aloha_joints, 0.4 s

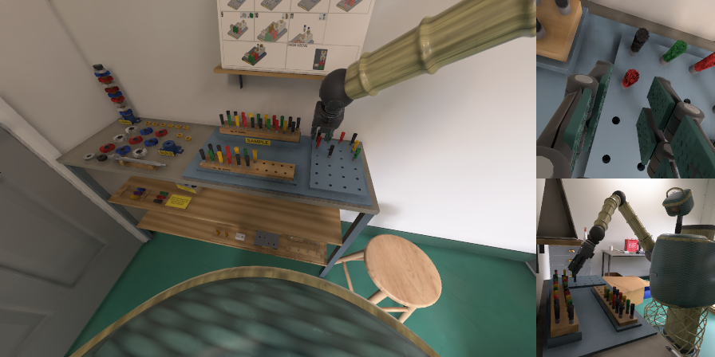R joints 147 17 39 118 -86 -40 86, 726 -24 124, 54 3 -84, 5 -100 0, 34. Torso joints 418. Base. Camera 127 19 486, 66 17 -73, 25 -97 0
[2.563, 0.298, 0.681, 2.056, -1.497, -0.705, 1.495, 0.30, 0.418, 0.000, 0.000, 0.000]

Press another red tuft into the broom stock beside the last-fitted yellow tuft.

[2.555, 0.299, 0.670, 2.055, -1.518, -0.697, 1.507, 0.30, 0.418, 0.000, 0.000, 0.000]
